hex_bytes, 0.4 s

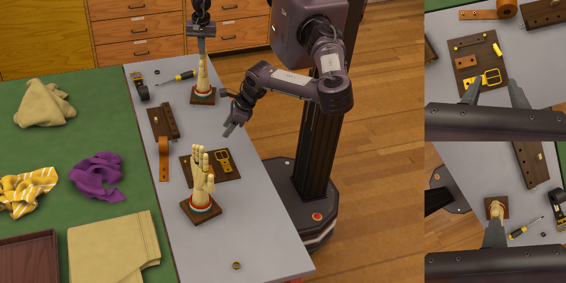R -35 1025 1661, 1 100 0, -100 1 9, 0. L 58 1150 1341, -43 90 3, 6 0 100, 46. Camera 1295, 0 67 74, 100 -1 0

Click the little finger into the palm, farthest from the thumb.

7F88029D88008007FFFF67FF7FF7FF8008007FF952
